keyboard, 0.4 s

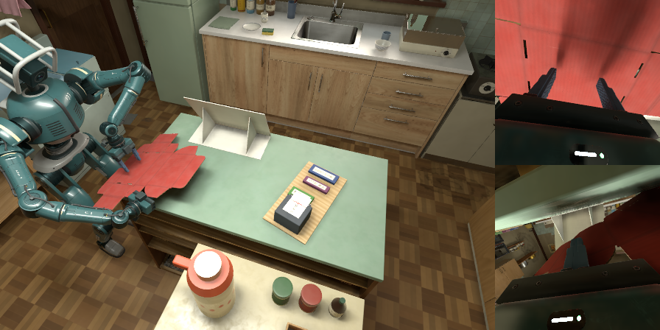R -404 1021 788, 53 15 84, -85 -1 53, 0. L -574 1040 962, 26 96 -12, 44 0 90, 77. Base. Camera 1945, 0 74 67, 100 1 0

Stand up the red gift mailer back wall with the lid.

L> d11 f7 s6 k8 e10 l14 x9
